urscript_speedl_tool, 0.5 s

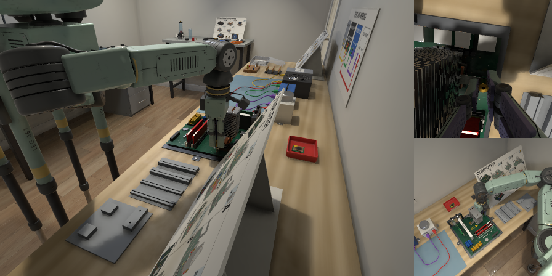R 34 352 587, 2 100 4, -25 4 -97, 11. Base. Camera 410, 0 51 86, 100 -1 0

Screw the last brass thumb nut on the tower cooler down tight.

speedl(in_tool([0.003, 0.001, 0.000, -0.01, 0.00, 2.08]), a=5)
rq_move(239)
set_base([0.000, 0.000, 0.000])
